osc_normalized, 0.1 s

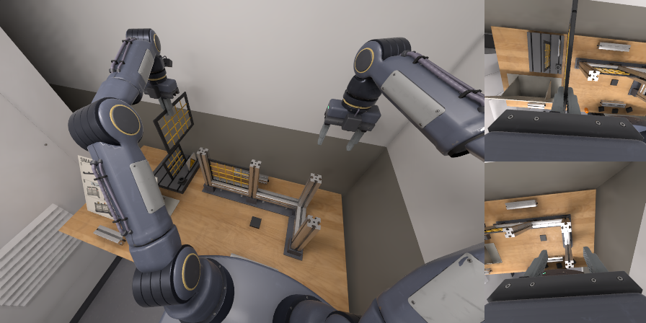R 491 -120 491, 0 0 -100, 0 -100 0, 70. L 515 468 465, -1 0 -100, 1 -100 0, 6. Base. Camera 48 25 839, 63 20 -75, 30 -95 0

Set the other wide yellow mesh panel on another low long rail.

[-0.001, 0.003, 0.000, 0.000, 0.000, 0.000, -0.27, 0.009, -0.050, 0.004, 0.001, 0.002, -0.042, 0.99, 0.000, 0.000, 0.000]
